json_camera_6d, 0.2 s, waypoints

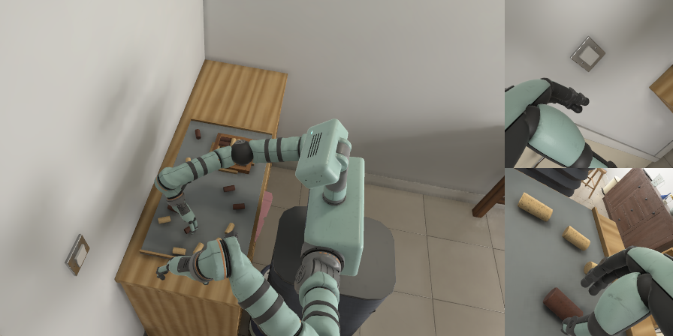R -231 207 1477, -6 60 79, 60 66 -45, 39, tips 12 14 105, 17 65 105, 3 65 106. L -158 256 940, -7 60 79, 98 18 -6, 81, tips 13 10 103, 18 -89 104, 3 -90 105. Base. Camera 1367, 7 -60 -80
{"right": {"position": [-0.231, 0.207, 1.477], "rotation": [0.795, -0.449, 0.407, 0.603, 0.658, -0.452], "gripper": 0.039, "thumb": [0.012, 0.014, 0.105], "index": [0.017, 0.065, 0.105], "middle": [0.003, 0.065, 0.106]}, "left": {"position": [-0.158, 0.256, 0.940], "rotation": [0.180, -0.776, 0.605, 0.981, 0.183, -0.057], "gripper": 0.081, "thumb": [0.013, 0.010, 0.103], "index": [0.018, -0.089, 0.104], "middle": [0.003, -0.090, 0.105]}, "base": [0.000, 0.000, 0.000]}

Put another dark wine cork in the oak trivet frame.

{"right": {"position": [-0.230, 0.206, 1.478], "rotation": [0.796, -0.449, 0.407, 0.602, 0.658, -0.452], "gripper": 0.038, "thumb": [0.012, 0.013, 0.105], "index": [0.017, 0.064, 0.105], "middle": [0.003, 0.065, 0.106]}, "left": {"position": [-0.158, 0.255, 0.941], "rotation": [0.180, -0.776, 0.605, 0.982, 0.183, -0.057], "gripper": 0.081, "thumb": [0.013, 0.010, 0.103], "index": [0.018, -0.089, 0.104], "middle": [0.003, -0.090, 0.105]}, "base": [0.000, 0.000, 0.000]}
